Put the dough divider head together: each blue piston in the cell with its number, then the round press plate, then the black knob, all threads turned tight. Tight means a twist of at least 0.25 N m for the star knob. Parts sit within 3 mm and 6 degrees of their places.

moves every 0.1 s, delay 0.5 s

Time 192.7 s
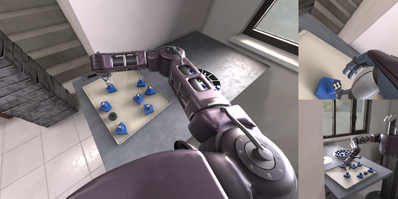C558 R441606345500600500456500590030t513517605i520561605m505560605r492534556l482533550e520558322 E480557

R499501499
R500505498
R501511498e501500500
R501516498e500498500
R501517499t500507500i500495500m500495500e499500500
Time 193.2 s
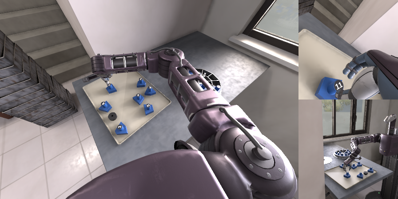C558 R441607345500600500456500590030t513517605i520561605m505560605r492534556l482533550e520558322 E480557

R500514499e499506499
R500509499t500507500i500495500m500494500e499506499
R500504499t500506500i500495500m500494500
R500502498t500501499i500497500m500499499
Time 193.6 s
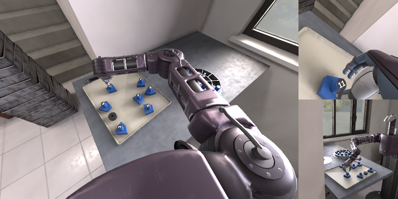C558 R441612345500600500456500590030t513518605i520560605m505560605r492534556l482533550e520559322 E480557

Rt500506498i499498499m500498498r500500499
Rt500508497m500497498r500500497l501501498
hold
R500493499r500500497l501500498
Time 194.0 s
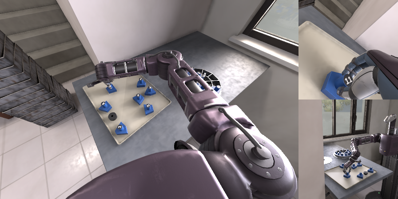C558 R442615345500600500456500590019t513523605i520555606m505555606r492534556l482533550e520560321 E480557

R500482500i500497500l500500498
R501464500t500506499r500500498l500500498e503473503
R505448499500499500500
R517443499500500499500
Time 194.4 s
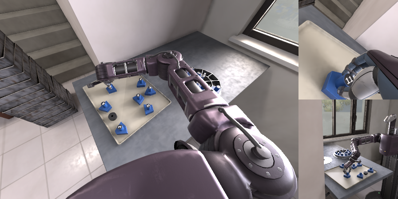C558 R442615345500600500456500590018t513524604i520556605m505555605r492534554l482533548e520561321 E480557

R535449500500502499500r499501499l500501499e531434500
R551462501500505500500e543431496
R564474502500509500500e554450493
R568486501499510500500e557473492
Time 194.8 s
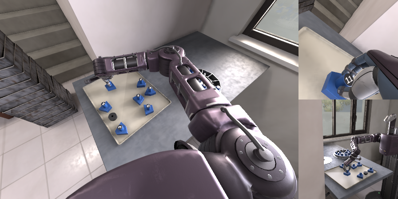C558 R443604345499600500456500590019t513524605i520555606m506555605r492534551l482533546e522553322 E480557

R570495503499511499500e559487491
R569499502499512499500e560495488
R569500502499512499500e557497484
R569500501499512499500e556495478
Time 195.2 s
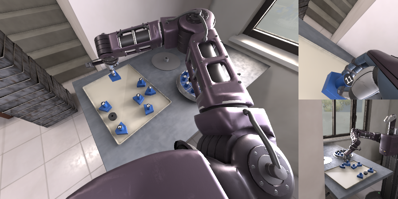C558 R464586346499600501463499593019t513524605i520555606m506555605r491535550l482534545e537530322 E480557

R569499501500511499500e555502475
R568500501500511499500e556510472
R569500502500512499500e556516468
R569500502500512500500e552521464
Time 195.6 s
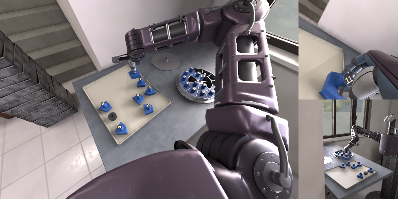C558 R492586347499600500478500598019t513524605i520555606m506555605r491535550l482534545e561527317 E480557

R569500502500512499500
R568500502500511499500t501507498r500501499
R569500502499511499500
R569500502499512499500
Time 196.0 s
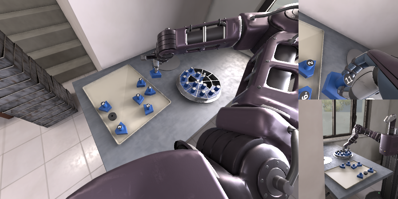C558 R520586348500600500494500600019t513524605i520555606m506555605r491535550l482534545e583529306 E480557

R569500502500512499500
R569500503500512499500
R569500503500511499500
R568500503500511499500
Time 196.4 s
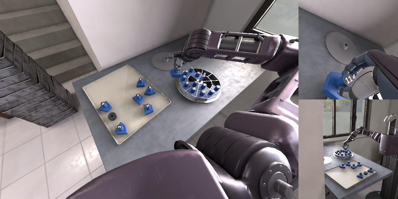C558 R544586349499600500507500600018t513524604i520555606m506555605r491535550l482534545e601541289 E480557

R569501502500512499500e509509473
R567507502500510499500e507502477
R563517502501507499500
R549529502501504499500
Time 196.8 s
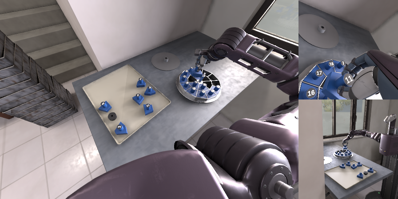C558 R571586350499600500523500597018t513524604i520555606m506555605r491535550l482534545e609552275 E480557

R529538502
R512537501500501499500
R502527500
R499514500
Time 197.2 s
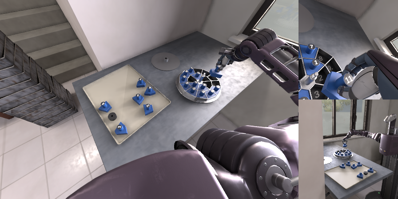C558 R599589350499600500535501593018t513524604i520555606m506555605r491535550l482534545e612555265 E480557

R498505500t501506499i499496498
hold
hold
hold
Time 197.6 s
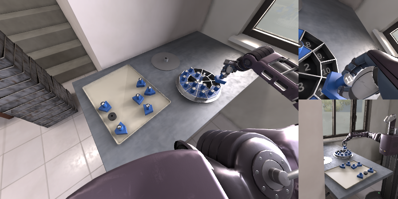C558 R607603351500600500537500593018t513524604i520555606m506555605r491535550l482534545e612556262 E480557

R499502499
R499505499
R499507499
R499508500
